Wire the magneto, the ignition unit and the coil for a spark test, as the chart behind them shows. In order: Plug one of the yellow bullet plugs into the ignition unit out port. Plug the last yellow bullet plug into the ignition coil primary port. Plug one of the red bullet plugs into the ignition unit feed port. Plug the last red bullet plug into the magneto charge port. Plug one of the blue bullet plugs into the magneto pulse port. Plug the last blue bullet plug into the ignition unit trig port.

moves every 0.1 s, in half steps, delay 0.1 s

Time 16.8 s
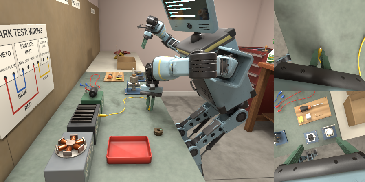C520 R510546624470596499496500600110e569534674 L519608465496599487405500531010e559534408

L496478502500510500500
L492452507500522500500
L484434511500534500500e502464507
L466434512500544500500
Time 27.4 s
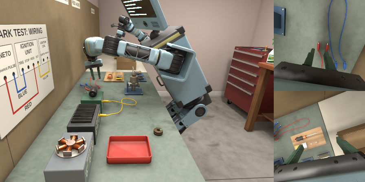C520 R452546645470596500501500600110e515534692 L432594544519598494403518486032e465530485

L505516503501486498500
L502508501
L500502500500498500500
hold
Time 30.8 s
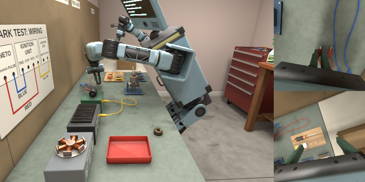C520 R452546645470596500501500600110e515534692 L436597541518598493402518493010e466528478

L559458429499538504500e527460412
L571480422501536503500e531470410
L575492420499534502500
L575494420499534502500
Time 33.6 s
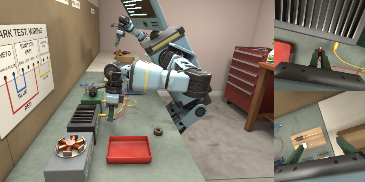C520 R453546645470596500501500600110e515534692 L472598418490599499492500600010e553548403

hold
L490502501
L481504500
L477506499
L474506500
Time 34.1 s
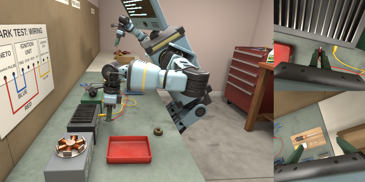C520 R452546645470596500501500600110e515534692 L468599418490600499492500600010e550547403

L475504498
L478502497
L479500498
L478500500
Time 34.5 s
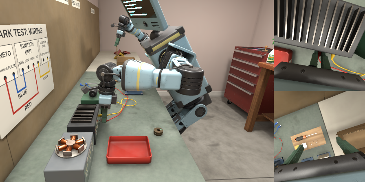C520 R453546645470595500501500600110e515534692 L464599417491600499491500600011e545546403

L478500500
L477502499499502504500
hold
hold
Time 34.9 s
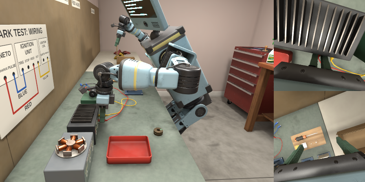C520 R453546645470595500501500600110e515534692 L463599417492600499492500600011e543545403

hold
L494500501501500503500
L503500502500500500500
L506500502
hold
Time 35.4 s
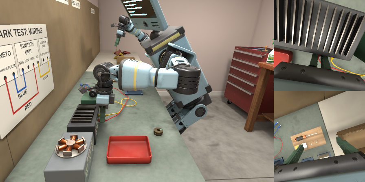C520 R452546645470596500501500600110e515534692 L463599417492600499492500600011e544545403

hold
E500502
E500518
E500544
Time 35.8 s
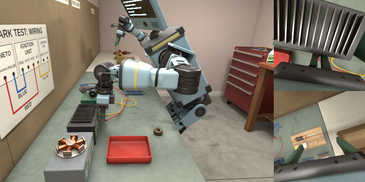C520 R452546645470596500501500600110e515534692 L463599417492600499492500600011e544545403

E500566
E500570
E500552
hold
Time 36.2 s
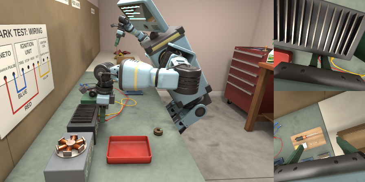C520 R452546645470596500501500600110e515534692 L463599417491600499492500600011e544545403

hold
hold
hold
hold
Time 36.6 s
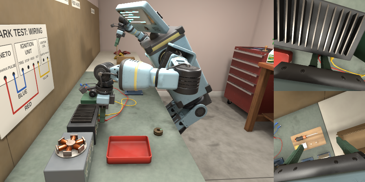C520 R452546645470596500501500600110e515534692 L463599417491600499492500600011e544545403

hold
L500500500500500500500
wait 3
L502500501500500500521
hold
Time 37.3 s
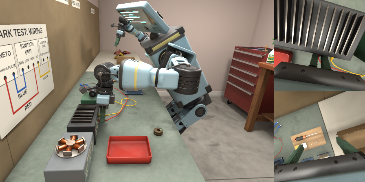C520 R452546645470596500501500600110e515534692 L463599417491600499492500600012e544545403

hold
hold
hold
L504492501
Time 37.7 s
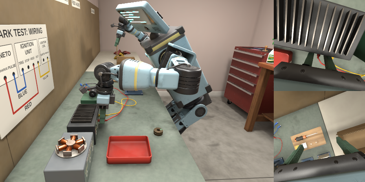C520 R452546645470596500501500600110e515534692 L463599417491600499492500600032e544545403

L509484504501498498500
L517472518501494498500
L521460538500492500500
L519460565499488502500
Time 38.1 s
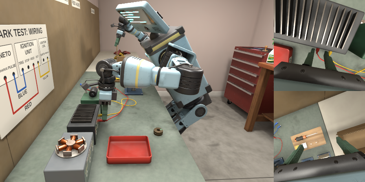C520 R452546645470596500501500600110e515534692 L467593421492600499488500599032e546545403

L514474591499486502500
L512486606502484501500
L509496609502484501500
L507500610500484500500
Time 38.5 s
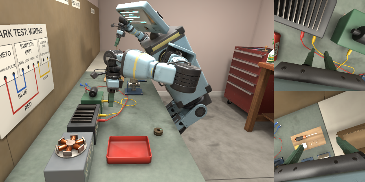C520 R453546645470596500501500600110e515534692 L470589443491600498477500597032e540543403

L507500610500484500500e436470510
L505498611502484501500
L503498612501484503500
L494500611502484501500
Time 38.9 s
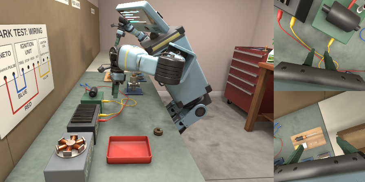C520 R453546645470596500501500600110e515534692 L472589468490599496465501594032e523536407

L482500608502484501500e389464552
L468500606502484501500e389460563
L456500600502484501500
L446500596501484503500
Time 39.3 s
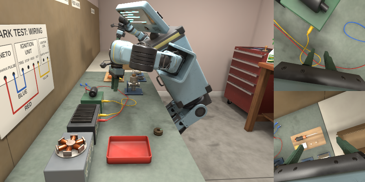C520 R453546645470596501501500600110e515534692 L466589491491599495454500589032e498529421

L438500591501484503500
L434498588501484503500e422486590
L434500588500484500500e430488591
L433500587500484500500e439494592
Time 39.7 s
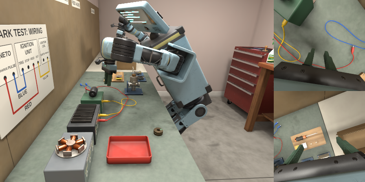C520 R453546645470596501501500600110e515534692 L452589511491599493443501582032e480526441

L434500586501484503500e447498595
L434502586501484503500e454502594
L434504586501486503500e461504599
L438514576499486502500
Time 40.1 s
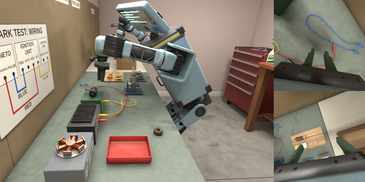C520 R453546645470596501501500600110e515534692 L438590530491599491433500574032e470526463

L448522561499486502500
L463528538501488503500
L481528514501492503500
L492518502
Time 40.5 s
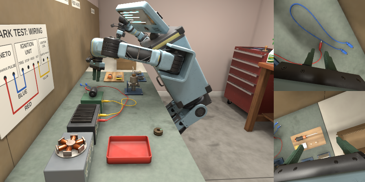C520 R452546645470596500501500600110e515534692 L430595540491599490427500568032e466530475

hold
L498500499500500500500
hold
hold
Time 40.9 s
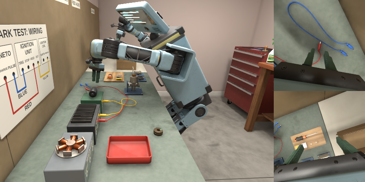C520 R453546645470596500501500600110e515534692 L429596540491599490427500568032e466531476

L499502497
L498512496
L498526496
L494542494500498500500
L494550491
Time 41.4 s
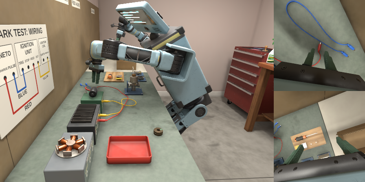C520 R453546645470596500501500600110e515534692 L429600540490599490427500568032e465534475

L494544494
L496530495e498510503
L498516499
hold
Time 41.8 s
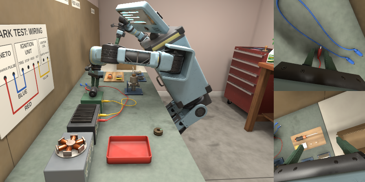C520 R452546645470596500501500600110e515534692 L428608538491599490426500567032e465537475

hold
L502502501500500500468
hold
hold
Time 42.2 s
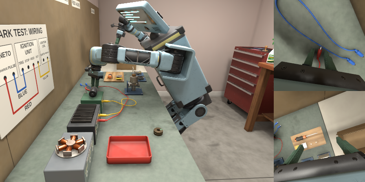C520 R453546645470596500501500600110e515534692 L428608538491599490426500567018e465537475

hold
hold
hold
L499490502
L503474502500502500500
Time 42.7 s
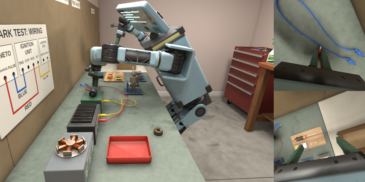C520 R453546645470596500501500600110e515534692 L428608538491599490426500567010e465537475

L513448499500504500500
L523430491500508500500
L543428471500510500500
L564438451500512500500e526454431
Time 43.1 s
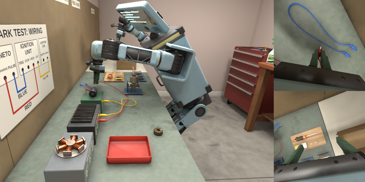C520 R452546646470596500501500600110e515534692 L434595536490599490430500571010e467529469

L576458435500512500500e533462421
L582480427498512499500e538476413
L583492421499512497500
L580496419499510497500
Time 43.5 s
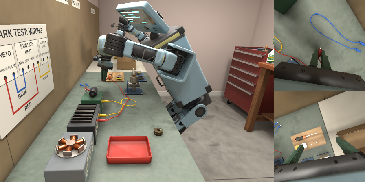C520 R452546645470595500501500600110e515534692 L451588520488599491437499578010e476523450

L575500413498510499500
L567500405498512499500
L554500397498512499500e583508404
L541502391498512499500e594518404
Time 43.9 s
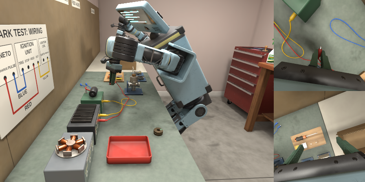C520 R452546645470596500501500600110e515534692 L465588499487599492444500583010e491525429

L531504388498512499500e603530410
L522504387498512499500e611532420
L517504384498510499500e615540432
L515504383498510499500e620540442
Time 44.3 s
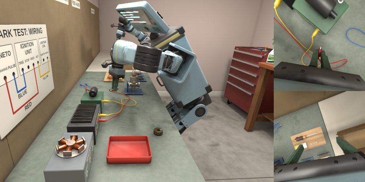C520 R452546645470596500501500600110e515534692 L470589474487599493452500588010e515533411

L516504386500512500500
L517504387498512499500
L516504386498510499500
L514504387498510499500
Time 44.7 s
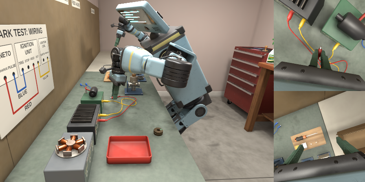C520 R453546645470596500501500600110e515534692 L473589449487599495459499591010e540542403

L516502386497512501500
L517502387499512502500
L517504387500512500500e562530507
L516504386498512499500e546526506
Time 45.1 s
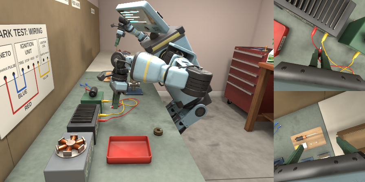C520 R453546645470596500501500600110e515534692 L476590424486599496468499595010e557549404

L514504387498512499500e537518505
L516504388498512499500e526512505
L516504388500510500500
L513502389499510502500
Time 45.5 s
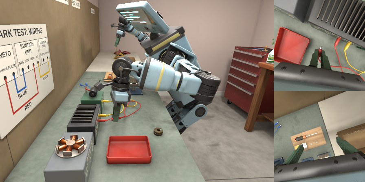C520 R453546645470596500501500600110e515534692 L479591399485599497476499597010e563552405

L513502389497512501500
L513504389498512499500
L509508388500512500500
L502512391499512502500
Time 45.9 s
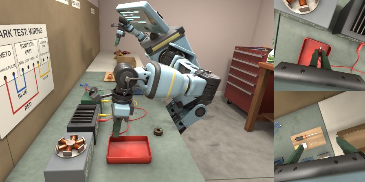C520 R453546645470596500501500600110e515534692 L481592374485599499484499599010e560550404

L486522409497512501500
L472530434497510501500
L469528463
L474520485497502501500
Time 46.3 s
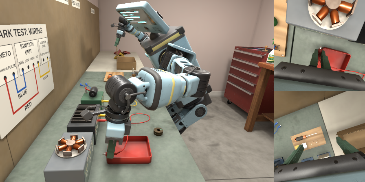C520 R452546645470596500501500600110e515534692 L477598359484599499491499600010e550547403

L483510496
hold
hold
hold
hold
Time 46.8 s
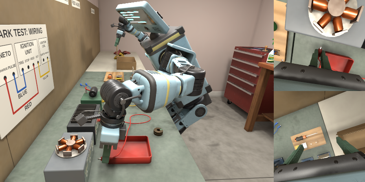C520 R453546645470596500501500600110e515534692 L475599358484599498491500600010e548546403

hold
hold
L499498502
hold
L499500502
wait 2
L492502497
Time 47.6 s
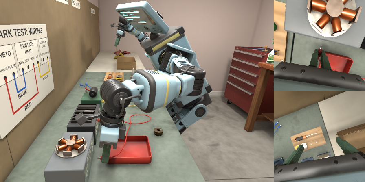C520 R452546645470596500501500600110e515534692 L475599358484599498491500600010e548546403

L483504496500502500500
L478506497
L475506498
L478504497
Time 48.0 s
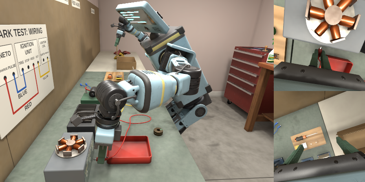C520 R452546645470596500501500600110e515534692 L471600358484599499492500600010e543546403

L479500498
L481500500
L477500499
Re501500498 L475500498e477488502
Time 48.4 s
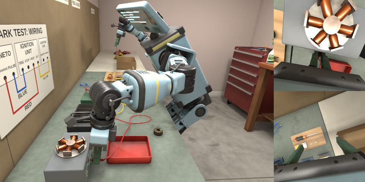C520 R453546645470595500501500600110e515534692 L469600357486599499492500600011e539545403

L472500498
hold
hold
L475502498498502513500
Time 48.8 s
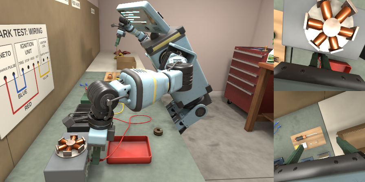C520 R453546646470595500501500600110e515534692 L468600357487599499492500600011e537543404

L475502498498502518500
L475504498497500519500
L475504498497500519500
hold
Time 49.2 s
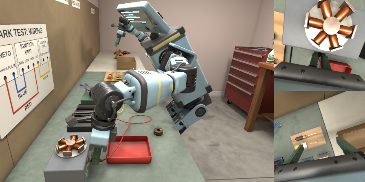C520 R453546646470595500501500600110e515534692 L468600357479598499492500600011e542545403

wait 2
L474502500
L472504498
L469504499
hold
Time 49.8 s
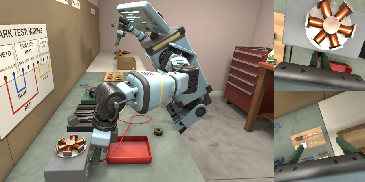C520 R453546646470595500501500600110e515534692 L468600357478598499492499600011e542545403

L469504499
hold
hold
hold
L474502500499500502500
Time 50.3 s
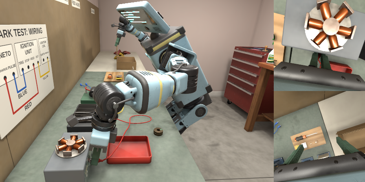C520 R453546646470595500501500600110e515534692 L467600357478597499492500600011e541545403

L474500500500500493500
L474498500499500490500
L474498500499502490500
L477496499499502490500
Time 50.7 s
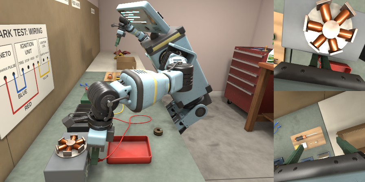C520 R453546646470595500501500600110e515534692 L467600357487599499492500600011e534543404

L478496500501500491500
L478496500499500497500
hold
hold
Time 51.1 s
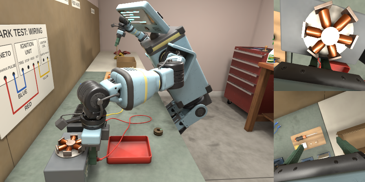C520 R453546646470595500501500600110e515534692 L466600357495600500492500600011e529542405

L493498500499500502500
L503500499500500500500
L506500499
L504500501
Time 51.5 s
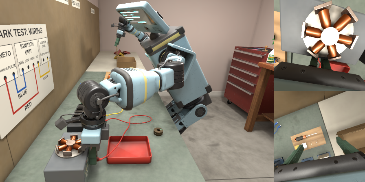C520 R452546645470596500501500600110e515534692 L466600357495600500492500600011e530542405

hold
hold
L500500500500500500500 B500500500
hold
hold
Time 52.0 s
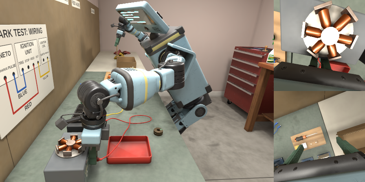C520 R453546646470596500501500600110e515534692 L466600357495600500492500600011e530542405

hold
L502500501500500500521
hold
hold
hold
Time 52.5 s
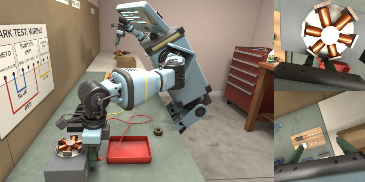C520 R453546646470596500501500600110e515534692 L467600357495600500492500600032e531542405

L501496498
L506484499
L510466499500504500500
L512442503500508500500
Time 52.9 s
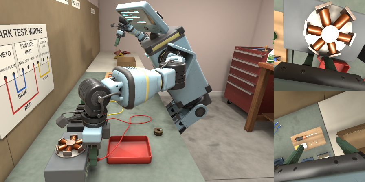C520 R453546645470596500501500600110e515534692 L468596357495600500493500600032e532542404

L509422511500510500500
L505408529500514500500
L496414553500518500500
L485438581499520502500
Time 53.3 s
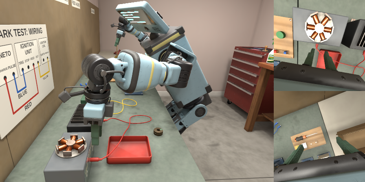C520 R453546646470596500501500600110e515534692 L469577364494600500504500600032e536539404

L476466599499518502500
L468486606499516502500
L463498610500516500500
L462502612500518500500
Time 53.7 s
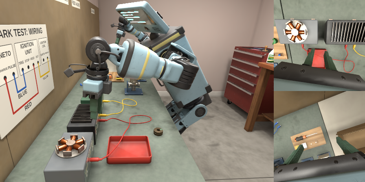C520 R453546645470596500501500600110e515534692 L463573386493600499517502599032e539541404

L464502613500518500500
L464502613501516503500
L462502612501516503500e472486506
L462502612502516501500e464480507
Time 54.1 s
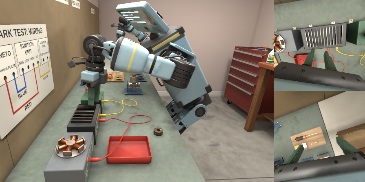C520 R453546645470596501501500600110e515534692 L456573411492600499529504595032e535539404

L464500613502516501500e457476510
L464502613502516501500
L465500611501518503500
L465500611499518502500
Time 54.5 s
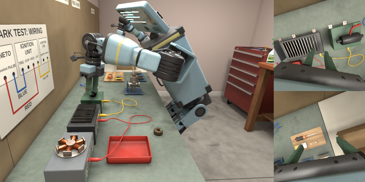C520 R453546646470596501501500600110e515534692 L449573436491600500541504591032e524534407

L465500611499516502500
L463500610501516503500e433472533
L463500610501516503500e431470539
L465498611501516503500e428478544
